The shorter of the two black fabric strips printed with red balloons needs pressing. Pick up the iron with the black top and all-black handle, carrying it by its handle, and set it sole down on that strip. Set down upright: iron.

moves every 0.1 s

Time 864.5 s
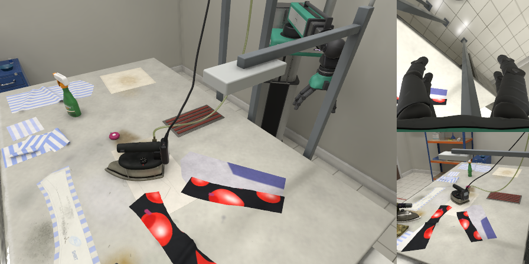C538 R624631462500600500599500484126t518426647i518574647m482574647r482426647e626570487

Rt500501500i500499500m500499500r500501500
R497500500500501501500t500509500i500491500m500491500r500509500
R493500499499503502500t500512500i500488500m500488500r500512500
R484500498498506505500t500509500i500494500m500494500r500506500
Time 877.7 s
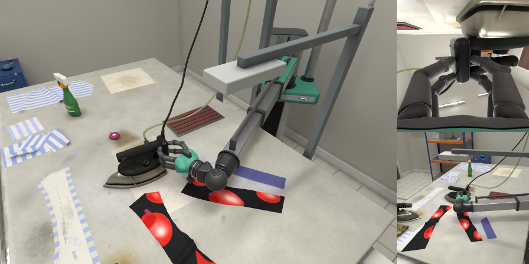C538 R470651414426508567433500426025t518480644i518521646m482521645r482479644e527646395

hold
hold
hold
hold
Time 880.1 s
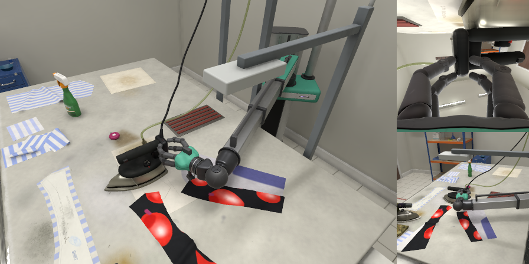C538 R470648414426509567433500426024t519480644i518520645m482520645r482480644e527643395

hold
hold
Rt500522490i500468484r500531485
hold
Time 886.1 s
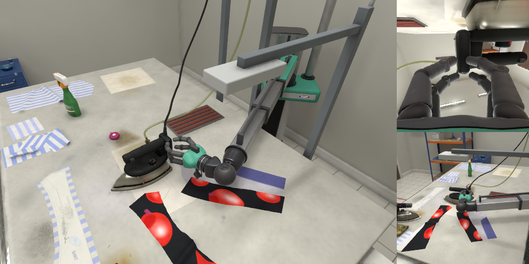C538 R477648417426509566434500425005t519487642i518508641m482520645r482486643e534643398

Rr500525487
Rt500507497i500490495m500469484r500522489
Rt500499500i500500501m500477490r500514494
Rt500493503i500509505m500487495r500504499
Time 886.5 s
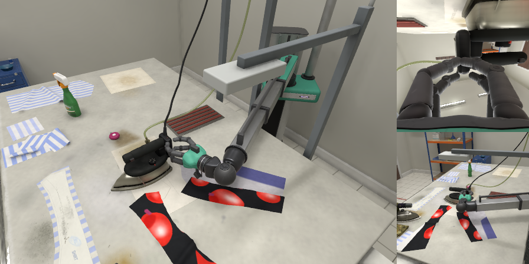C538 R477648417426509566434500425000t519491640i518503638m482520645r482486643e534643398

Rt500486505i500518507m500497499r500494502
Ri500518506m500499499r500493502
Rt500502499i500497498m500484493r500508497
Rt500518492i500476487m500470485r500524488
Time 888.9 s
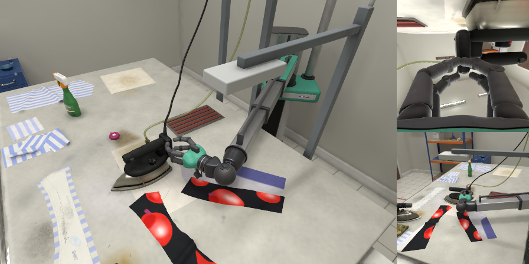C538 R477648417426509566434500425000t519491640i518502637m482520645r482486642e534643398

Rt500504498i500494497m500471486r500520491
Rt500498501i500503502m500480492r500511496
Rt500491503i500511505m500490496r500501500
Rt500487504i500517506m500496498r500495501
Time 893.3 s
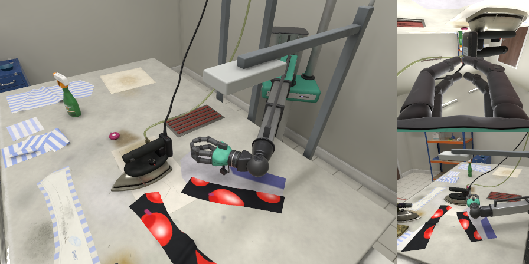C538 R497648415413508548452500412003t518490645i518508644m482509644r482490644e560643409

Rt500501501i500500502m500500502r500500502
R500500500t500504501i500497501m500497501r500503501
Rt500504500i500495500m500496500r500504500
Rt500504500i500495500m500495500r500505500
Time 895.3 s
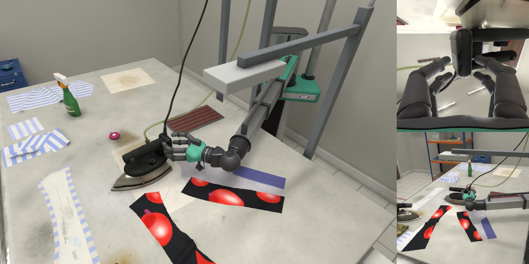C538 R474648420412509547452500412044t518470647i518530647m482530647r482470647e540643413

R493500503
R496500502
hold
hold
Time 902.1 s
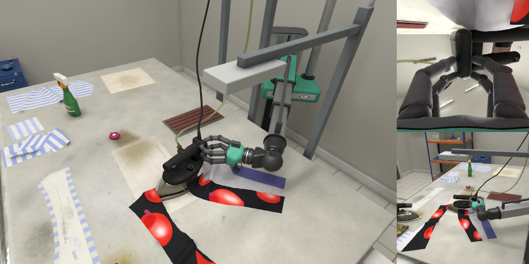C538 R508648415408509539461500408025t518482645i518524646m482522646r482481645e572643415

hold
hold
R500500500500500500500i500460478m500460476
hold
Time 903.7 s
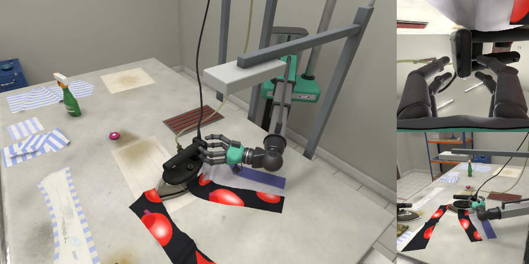C538 R508648415408509539461500408049t518468646i518533647m482533647r482468646e572643415

hold
hold
R500499500
R500495500e500495500
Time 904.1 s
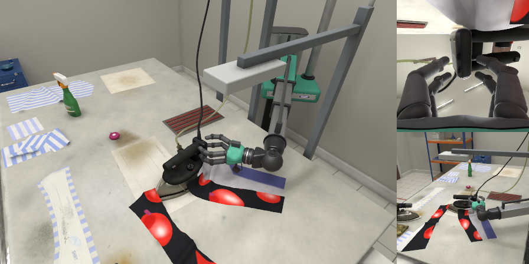C538 R508648415408509539461500408049t518468646i518533647m482533647r482468646e572643415

R500488500e500488500
R500481500e500482500
R500476500e500479500
R500472500e500478500
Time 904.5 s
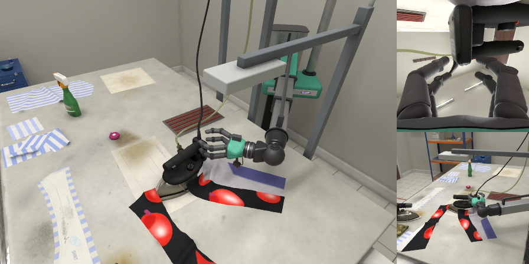C538 R508639415408508539461500408049t518468646i518533647m482533647r482468646e572635415

R500473500e500478500
R500474500e500478500
R500475500e500478500
R500476500e500479500
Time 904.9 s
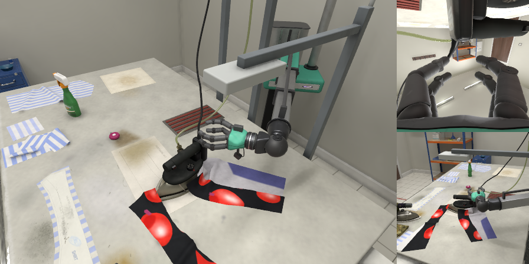C538 R508629415408507539461500408049t518468646i518533647m482533647r482468646e572625415

R500477500e500479500
R500475500e500478500
R500475500e500478500
R500476500e500479500
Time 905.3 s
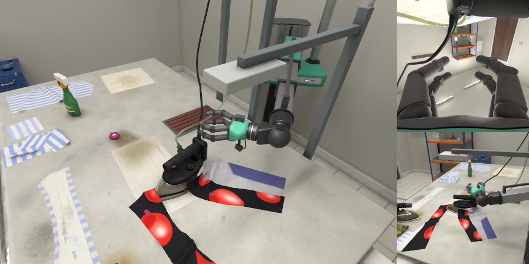C538 R508619415408507539461500408049t518468646i518533647m482533647r482468646e572615415

R500478500e500478500
R500483500e500480500
R500491500e500488500
hold
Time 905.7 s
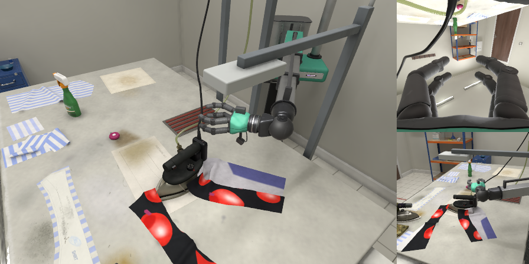C538 R508613415408509539461500408049t518468646i518533647m482533647r482468646e572607415

hold
hold
hold
R499501499498501500500
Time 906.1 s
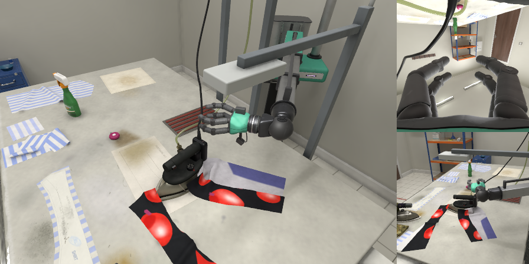C538 R508613415408509539461499408049t518468646i518533647m482533647r482468646e572607415

R498502498495501501500
R497504496491503501500
R496507495488504502500
R494510492483506503500
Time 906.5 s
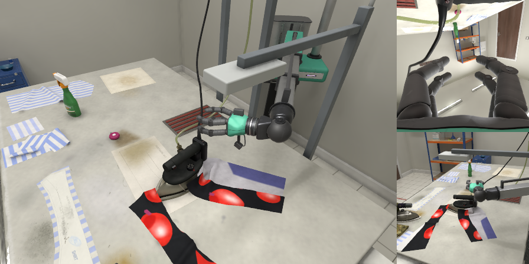C538 R506615413410512541457488410049t518468646i518533647m482533647r482468646e570607412

R494513491479508504500
R493512490478509504500
R493513490478510504500
R494513490478511505500
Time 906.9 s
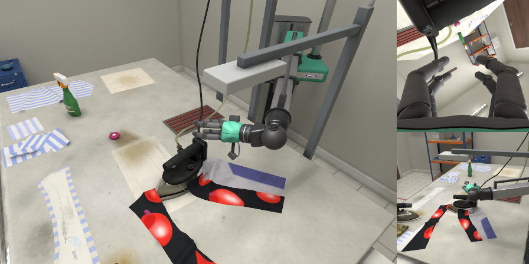C538 R503621409416522549447454429049t518468646i518533647m482533647r482468646e565608404

R494513490478511505500
R494513490479511505500
R494513490479512505500
R494513490479512506500
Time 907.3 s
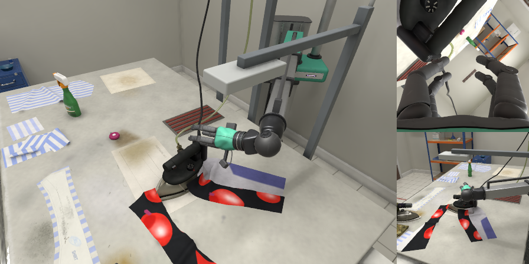C538 R501627405422533554442431458049t518468646i518533647m482533647r482468646e559607396

R493513491480513506500
R493514491481514506500
R493514491482514506500
R493513491482515507500
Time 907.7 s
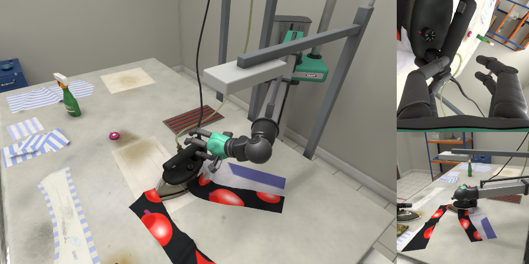C538 R498633401431542559443418493049t518468646i518533647m482533647r482468646e551607389

R493513492482515507500
R492514493482516506500
R491515496483516506500
R489514499486514504500
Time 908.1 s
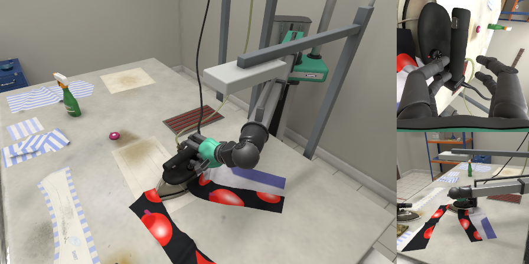C538 R495640398441552562454416527049t518468646i518533647m482533647r482468646e542607383

R489512502489510502500
R492509504492506500500
R494506505495503499500
hold
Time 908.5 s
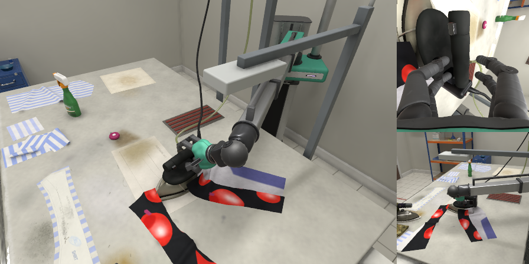C538 R491643400446558561457419539049t518468646i518533647m482533647r482468646e536607385

hold
hold
R498502502499500499500t500505500i500495500m500495500r500505500
R495504504498500498500
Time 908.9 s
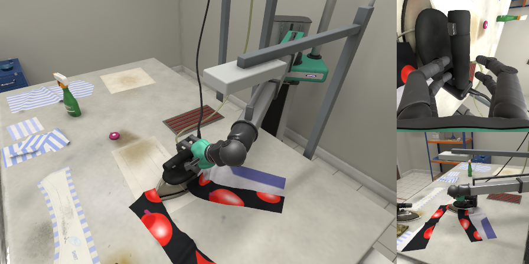C538 R491644401447559560456420540046t518470646i518531647m482531647r482469646e535607386

R493505506498500497500i500495500m500495500
R493506508497500497500t500505500i500495500m500495500r500504500
R493507509496500497500t501500500i500495500m500495500r500504500
R493506508497500497500i500495500m500495500r500500501
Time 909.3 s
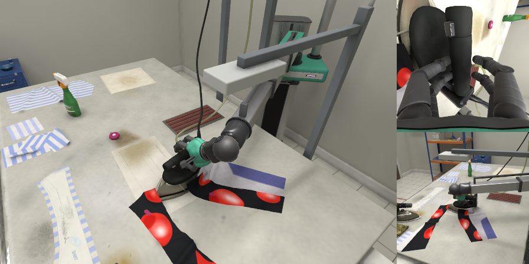C538 R488647403449563558453423543038t518472647i518526647m482526647r482472647e531608390

R495505506497500497500t500499500i500495500m500495500
R496505505498500497500i500495500m500495500
Ri500495500m500495500r500501499
Ri500495500m500495500
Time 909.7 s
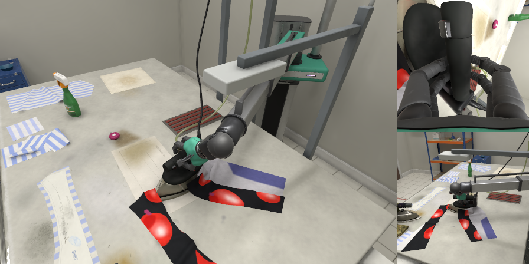C538 R487648405452567556450426545033t518471647i518520647m482520647r482472647e528607393

Ri500495500m500495500
Ri500495500m500495500
Ri500495500m500495500
Ri500495500m500500499
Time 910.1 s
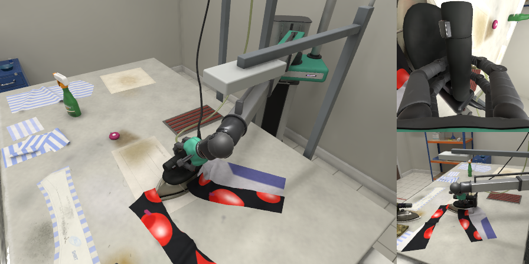C538 R487648405452567556450426545029t518471647i518516647m482516647r482472646e528607393

Rt500501500i500499500m500498499
Rt500512497i500485493m500484493r500516496
Rt500522492i500472484m500470485r500530489
Rt500528488i500463476m500461476r500540481
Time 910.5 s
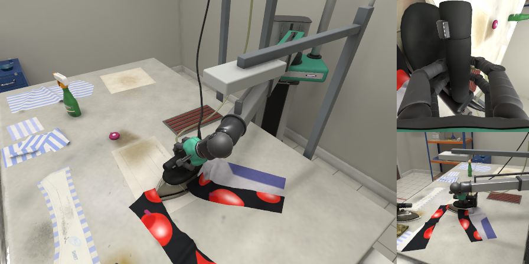C538 R486649405452567556450426545014t518476645i518506643m482509644r482477646e528607393

Ri500466478m500465478r500537482
R502496501500500501500t500525490i500477486m500476485r500532483
Rt500521492i500483490m500481490r500529486
Rt500521491m500481489
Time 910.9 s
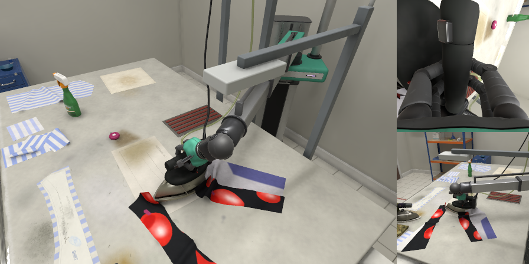C538 R486649405451566557451425544000t518483644i518493638m482494638r482485643e528607393

Rt500522490i500482488m500481488r500530485
R502500500t500523489i500481487m500480486r500532483
hold
Ri500480486r500533483
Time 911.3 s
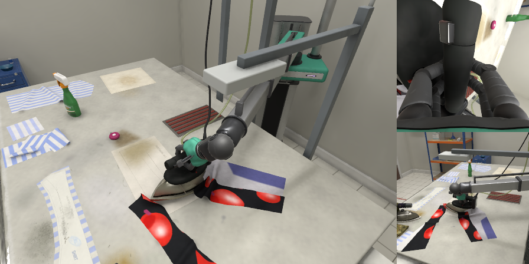C538 R486648405451566557451425544000t518483644i518493639m482493639r482484644e529607393

Rt500524489m500480486
hold
hold
Rt500525488i500480485m500479485r500534481
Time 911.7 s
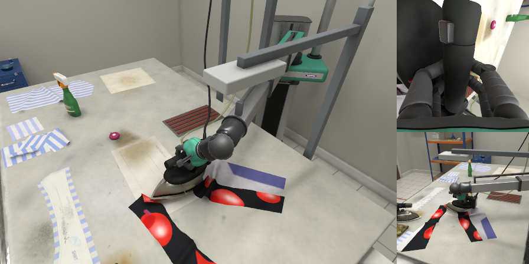C538 R486648405451566557451425544000t518483645i518492639m482493639r482484644e528607393

hold
hold
hold
Rm500479484
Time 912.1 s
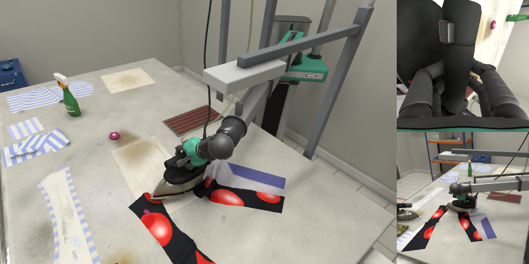C538 R486648405451566557451425544000t518483645i518492639m482493640r482484644e528607393

hold
hold
hold
hold
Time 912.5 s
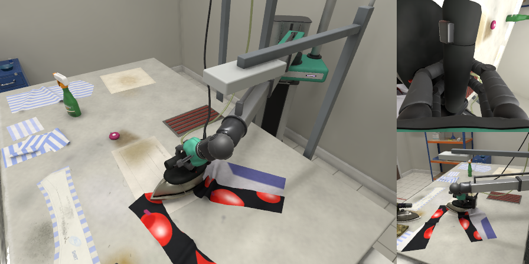C538 R486648405451566557451425544000t518483645i518492639m482493639r482484644e528607393

hold
hold
hold
hold
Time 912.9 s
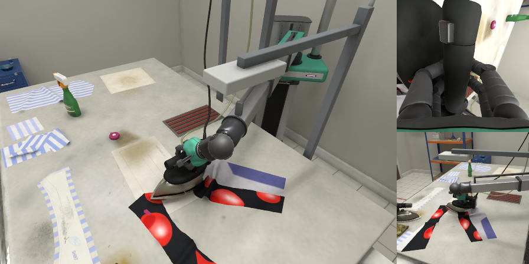C538 R486648405451566557451425544000t518483645i518492639m482493639r482484644e528607393

hold
R502498500
R502492500e499491501
R503479499e502484498
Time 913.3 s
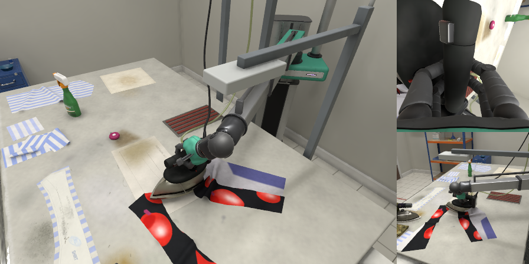C538 R486645405451565557451425544000t518483645i518492639m482493639r482484644e528606392

R503472499497500498500e502479497
R503469500e502477498
R502470501e501478499
R502471500e501478499
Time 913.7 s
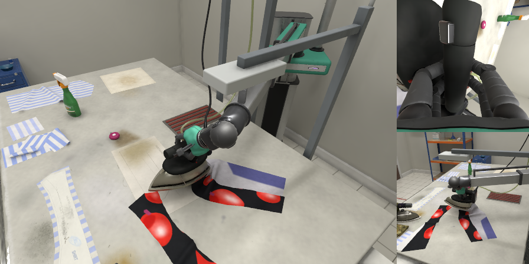C538 R487634405449563559453423542000t518483645i518492639m482493639r482484644e529596391

R502473500e500479500
R502473500e500478500
R502473501e500478500
R502474501e499478501
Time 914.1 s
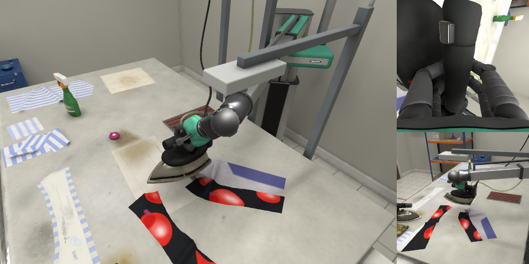C538 R487624405449563558453423543000t518483645i518492639m482493639r482484644e530586391

R502478501e498478502
R502485500
Re496495504
R502500501e498505502
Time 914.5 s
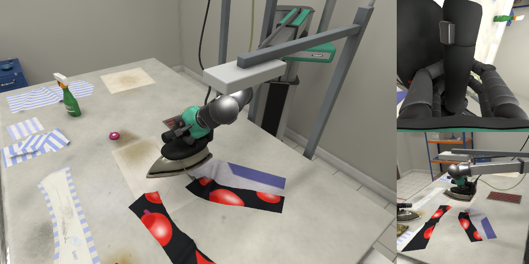C538 R487619405451567556450426545000t518483645i518493639m482493639r482484644e529577392

R502503500498500498500e499509501
Re499508501
Re500507501
Re500507501
